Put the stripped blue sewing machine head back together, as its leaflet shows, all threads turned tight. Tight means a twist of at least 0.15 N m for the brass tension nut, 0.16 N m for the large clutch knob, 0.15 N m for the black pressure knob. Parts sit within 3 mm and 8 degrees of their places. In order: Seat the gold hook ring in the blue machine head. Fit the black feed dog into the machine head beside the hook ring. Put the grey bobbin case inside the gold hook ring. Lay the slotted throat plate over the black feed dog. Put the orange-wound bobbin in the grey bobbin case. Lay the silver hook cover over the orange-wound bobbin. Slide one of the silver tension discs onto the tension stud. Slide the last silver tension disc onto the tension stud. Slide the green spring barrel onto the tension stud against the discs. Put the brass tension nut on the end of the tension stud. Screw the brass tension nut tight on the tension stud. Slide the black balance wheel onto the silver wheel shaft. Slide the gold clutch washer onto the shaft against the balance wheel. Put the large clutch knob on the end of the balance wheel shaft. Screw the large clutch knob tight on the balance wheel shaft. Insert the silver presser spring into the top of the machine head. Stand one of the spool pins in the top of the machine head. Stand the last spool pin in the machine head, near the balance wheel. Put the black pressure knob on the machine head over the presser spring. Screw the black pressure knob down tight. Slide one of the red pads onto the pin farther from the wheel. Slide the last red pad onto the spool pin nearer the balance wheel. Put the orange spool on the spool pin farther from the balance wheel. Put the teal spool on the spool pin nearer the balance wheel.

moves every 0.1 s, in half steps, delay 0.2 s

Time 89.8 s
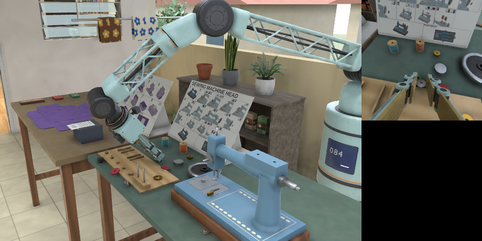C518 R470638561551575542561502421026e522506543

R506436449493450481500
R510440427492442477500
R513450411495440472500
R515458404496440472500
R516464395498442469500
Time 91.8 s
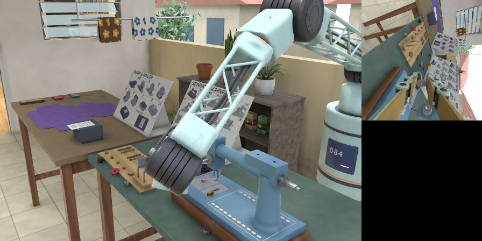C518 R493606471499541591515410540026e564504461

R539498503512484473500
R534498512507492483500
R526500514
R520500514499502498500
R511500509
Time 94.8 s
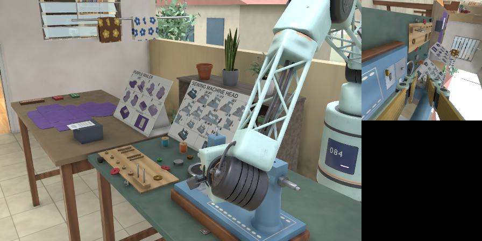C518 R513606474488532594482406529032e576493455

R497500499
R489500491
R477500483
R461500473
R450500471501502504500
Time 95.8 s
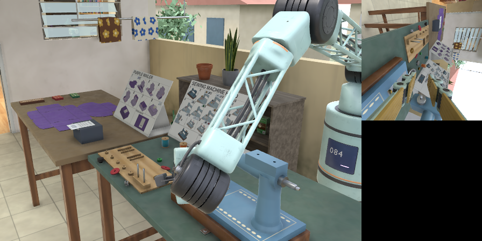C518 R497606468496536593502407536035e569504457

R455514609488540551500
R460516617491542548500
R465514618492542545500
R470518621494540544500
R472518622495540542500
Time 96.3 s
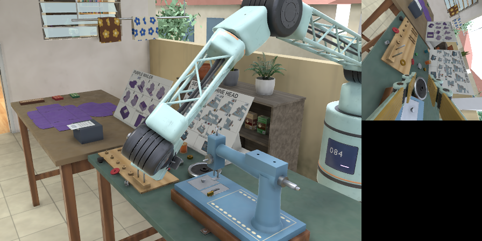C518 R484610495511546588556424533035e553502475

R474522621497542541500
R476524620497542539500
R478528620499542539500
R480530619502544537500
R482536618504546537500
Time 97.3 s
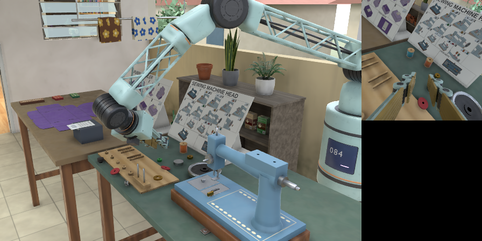C518 R473625555538561570592481466035e529499523

R497538522505520515500
R501526508503510509500
R500512500
R499504498499500503500
hold
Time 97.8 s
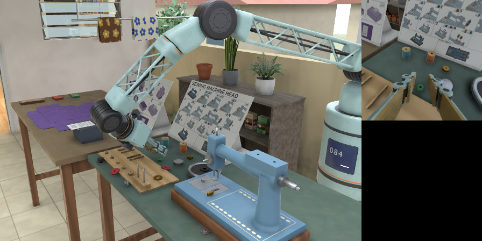C518 R472637566545564562581500442035e523509534

R500500500500500500500
hold
hold
R500506500500500500496
R500516500
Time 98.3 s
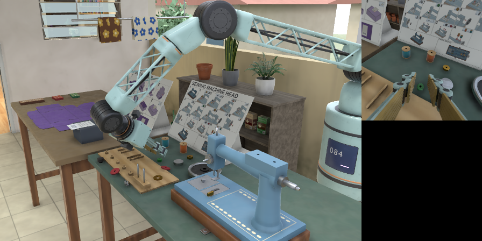C518 R472638566545564562581500442035e523509534

R500522500
R500524500
R500520500
R500516500
hold
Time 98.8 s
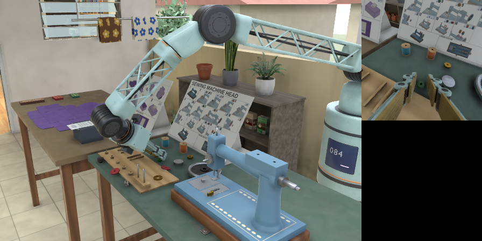C518 R472642566545564562581500442031e522512534

hold
R500500500
hold
R500500500500500500483
hold
hold
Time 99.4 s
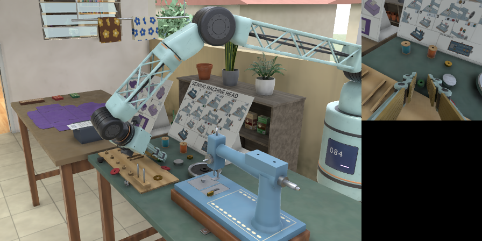C518 R472643566545564562581500442031e522513534

hold
hold
hold
R500498500500500500492
R500488500
R500474500497498499500
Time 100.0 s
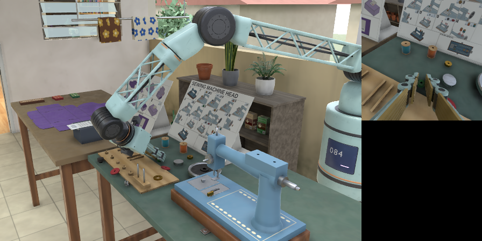C518 R472643566545564562581500442020e522513534

R501450496496492495500
R500430487494484487500
R503424461488472477500
R506430437484462465500
R508440413484456461500
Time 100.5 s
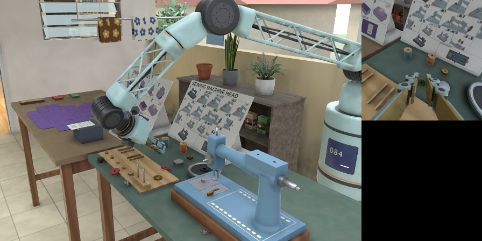C518 R472632564543564563586493450020e524505533

R511450399484456459500
R514458389486456458500
R514464387486458458500
R516470387486460460500
R518474386486460460500
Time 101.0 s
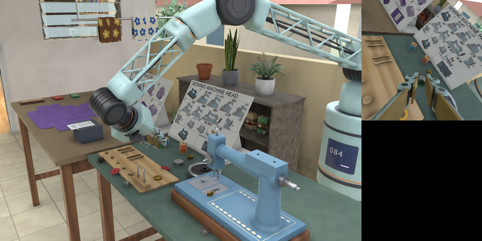C518 R474618542538562569591460487020e532497517

R519478383486460458500
R521482383487462458500
R523482384489462457500
R525484383489460457500
R528486386489460455500
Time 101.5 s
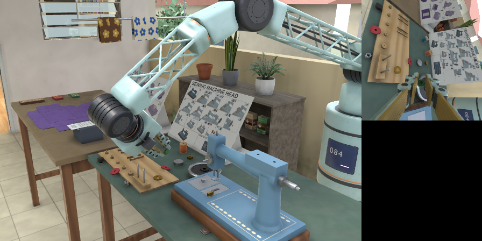C518 R480611508532558575564428528020e540500496

R531488388490460453500
R535490395492462452500
R539494404492462454500
R544494419492462454500
R547494435492464454500
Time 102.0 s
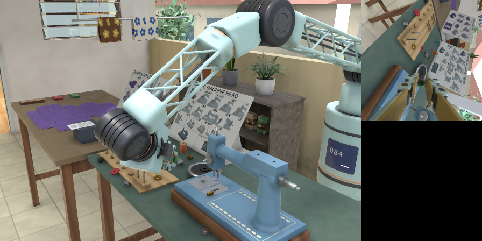C518 R488607479526554580515416552020e550508477

R548496460494470458500
R547498482496476465500
R539498503496484476500
R534498513497492486500
R527500516497498492500
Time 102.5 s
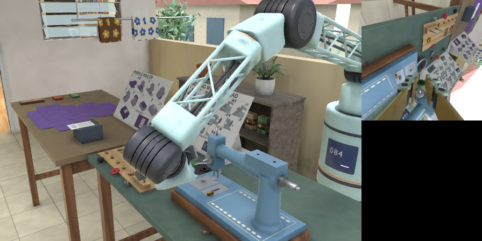C518 R499606467520549585471420553020e559508465

R517500513
R509498507
R503500503498502501500
hold
hold
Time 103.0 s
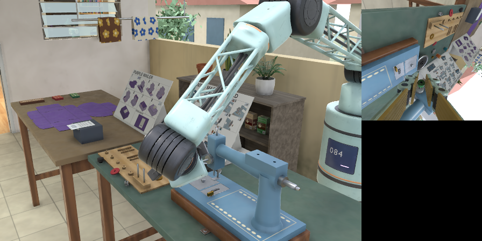C518 R505605471520549585463423553020e562500465

hold
R501500504
R504500505
R509500507
R513500508
hold
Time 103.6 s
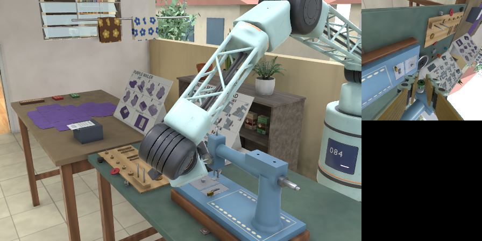C518 R506606471520549585463423553020e562499466

hold
hold
R506500504
R511500509
R514500510
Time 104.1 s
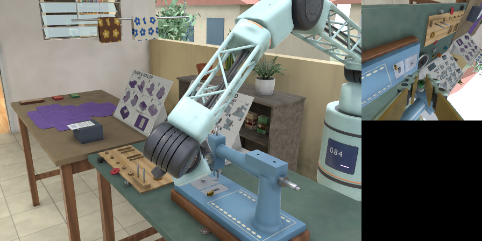C518 R507606472520549585463424553020e563497466

R511500509
R508500506
hold
hold
R500500500500502500515
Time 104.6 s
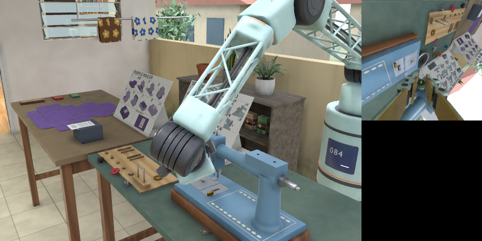C518 R510606474520549585463423553020e564494467

hold
R500500500500500500500
hold
hold
hold
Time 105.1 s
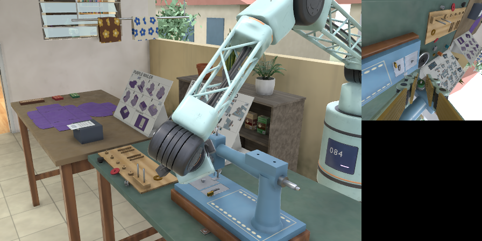C518 R510606474520549585464424553030e563494467

hold
R489500493
R476500485
R459500474501502504500
R450502471503506509500
R445504489507516525500
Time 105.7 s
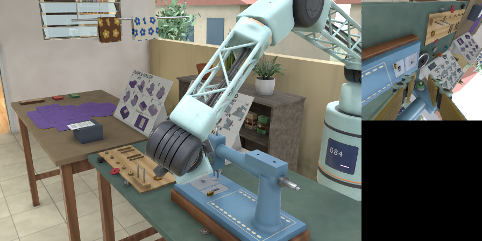C518 R508605472520550584464424554036e563497467

R449508518512528540500
R461508554514534548500
R475512581516536552500
R489510603516534552500
R497512613514534552500
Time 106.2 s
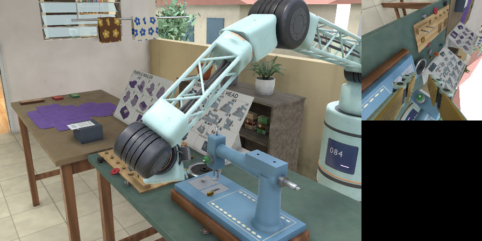C518 R496606471523550584490416553036e555508469

R503516620513534550500
R508516620513534549500
R510520619514532546500
R512520621513532544500
R512520621513532542500
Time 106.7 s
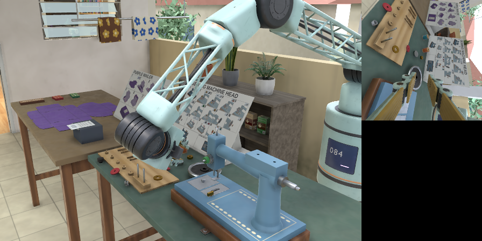C518 R494610500527549583544417535036e549496485

R515522622514532542500
R516528619515532543500
R517530617515532543500
R519534616515532543500
R518542614517532543500
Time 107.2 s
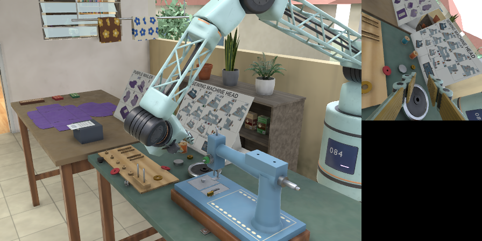C518 R498617535532549581582443502036e542488503

R517550604519532542500
R517554592519532542500
R513554568515526537500
R509548544512520530500
R505540521509514520500
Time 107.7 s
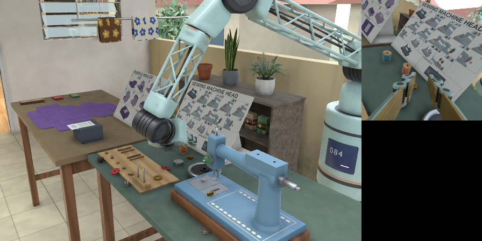C518 R502627562536550579593477472036e534489519

R501530508505508513500
R501514502
hold
R500500500
R500498500500500500500
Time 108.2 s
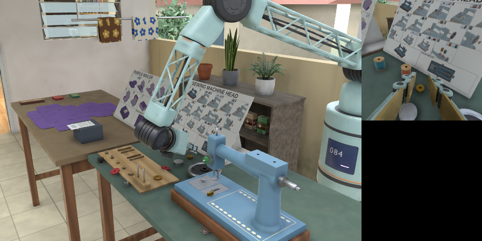C518 R504637570538550578590500456036e531495523

hold
R500502500
R500508500
R498516501
R498522501
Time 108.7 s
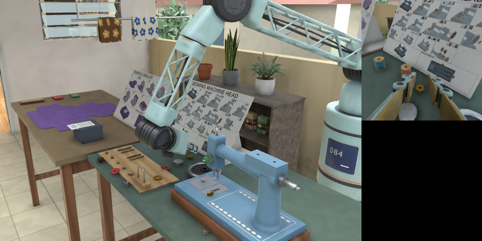C518 R504637570538550578590500457036e531495523

R500526500
R500522500
R500516500
R500508500
hold
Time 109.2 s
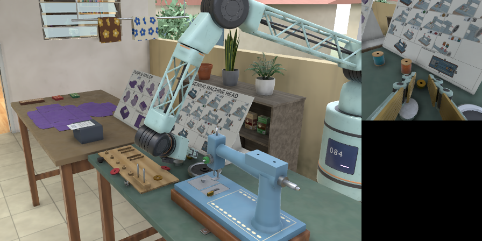C518 R503643570538550578590499457036e529499523

hold
R500500500500500500475
hold
hold
hold
hold
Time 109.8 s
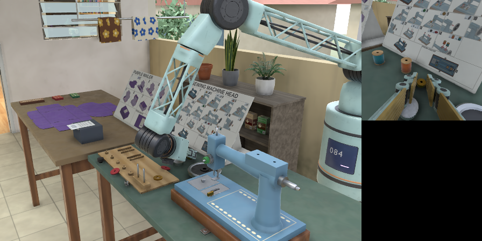C518 R504644570538550578590500457024e529500523

hold
R500498500
R500486500
R499472498498498501500
R498448494494494494500
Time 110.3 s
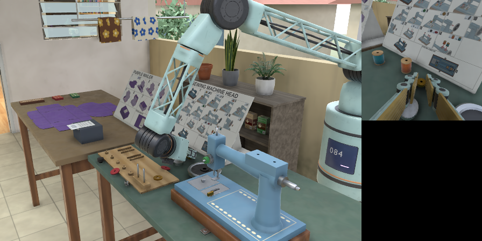C518 R504643570538550578590500457023e529500523

R497428484488486483500
R493424460481478471500
R489430432475470460500
R484442410474466456500
R482448398474464456500
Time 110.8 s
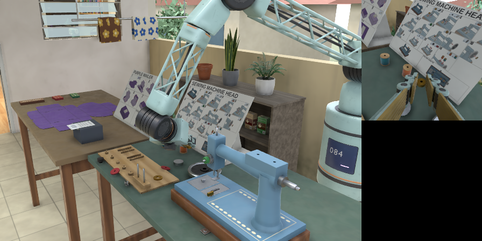C518 R502628564535554577594482471023e535486522

R481458390472462457500
R483464385474462456500
R483470383475462458500
R483474379475462460500
R485476378475462460500
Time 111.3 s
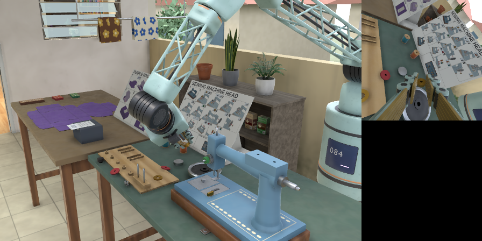C518 R498616539531559575584446508022e544479509

R485478378475460460500
R488480379475458460500
R488482381476458462500
R493486382476456462500
R495488387476456462500
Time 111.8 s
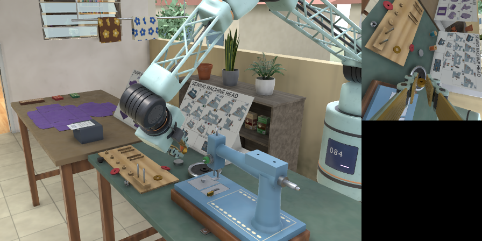C518 R494609504526565571544426551022e551481494

R501490394478454461500
R504492401478454461500
R513494415479454463500
R520494430479454465500
R527496457481458471500
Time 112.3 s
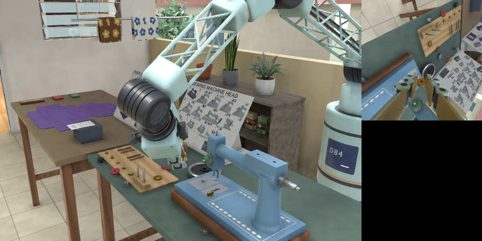C518 R494605476521570568490433573023e557485481

R531498479484466474500
R534498501487478481500
R532498512492488488500
R527498516496494495500
R519500512
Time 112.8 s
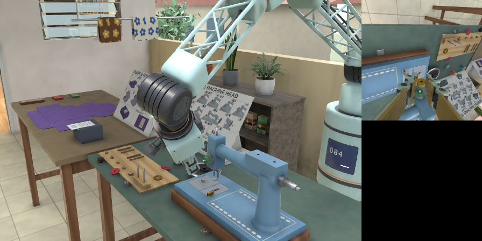C518 R502604469517574565453448572022e564479477

R510500505
hold
R500500500
hold
hold
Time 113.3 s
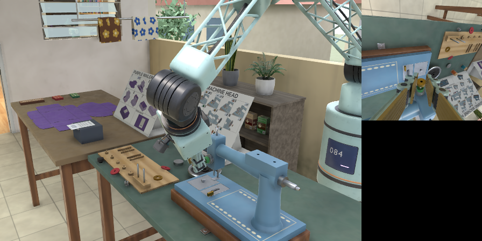C518 R506604471517575564451450571022e566473479

hold
R503500501
R506500504498502501500
R511498507
R511498509
hold
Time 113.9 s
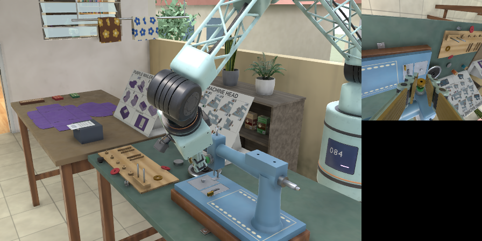C518 R506604472517575564452450572022e566473479

R503500501
hold
hold
R503500501505500502500
R502500499508500506500
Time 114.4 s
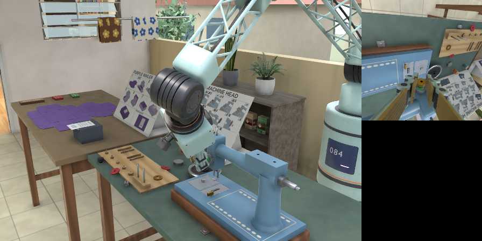C518 R508604472517576563452450572022e567471480

R502500499516500509500
R502500499522500514500
R503502497531500521500
R503502497536500525500
R503504497539500527500
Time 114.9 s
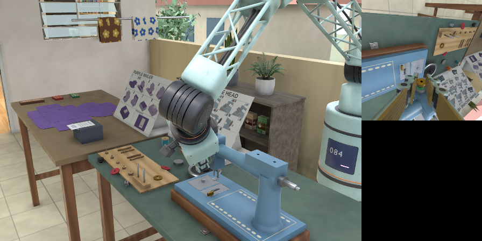C518 R508604472510568573457437565022e569475475

R503504497539500527500
R501504497536500525500
R501504497534500524500
R502504499529500522500
R500502500523500517500
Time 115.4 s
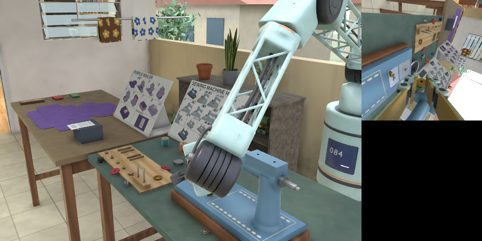C518 R508605471498541591474412539022e572494459

R500502500515500512500
R500500500506500506500
R497500499
R495500498
R495500498501500502500
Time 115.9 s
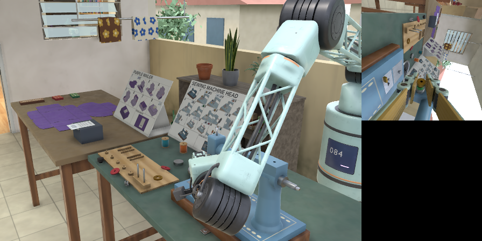C518 R509606471494521597486403520022e572507453

hold
hold
R494500496498500501510
R494500496498500501507
hold
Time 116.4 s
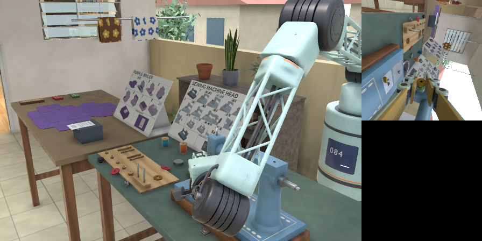C518 R509606471494521598487403520022e571508453

R500500500
hold
R503500501494500496500
R503500501489502491500
R502496506480504484500
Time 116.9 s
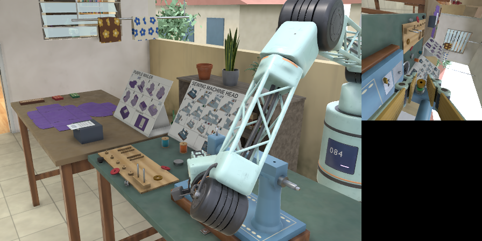C518 R508606471494522597487403521030e571508453

R503498508471506476500
R503496509460508469500
R503496509453508463500
R503496509451508462500
R503496508449508463500
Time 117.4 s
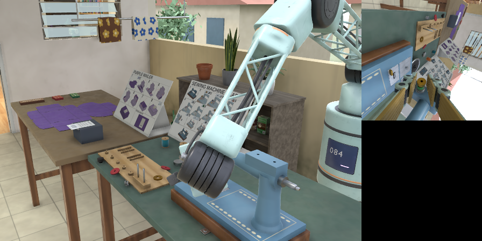C518 R509606472504544590470415543030e570496460

R499496504453506470500
R497498503462504475500
R500500500473502482500
R498500501482502489500
hold
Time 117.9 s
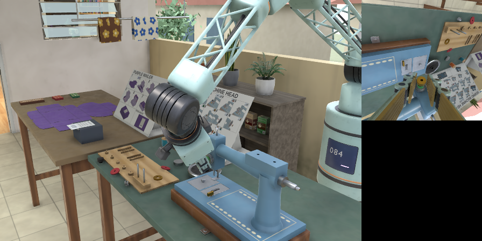C518 R509605474522568570452445568030e564479476

hold
hold
hold
R496516508
R494530515
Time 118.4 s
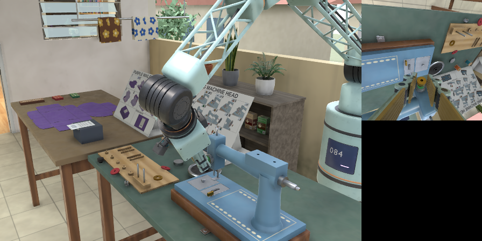C518 R509605474526572564450453573030e563476480

R497528510
R501510497
R507488489
R508474487
R511468483
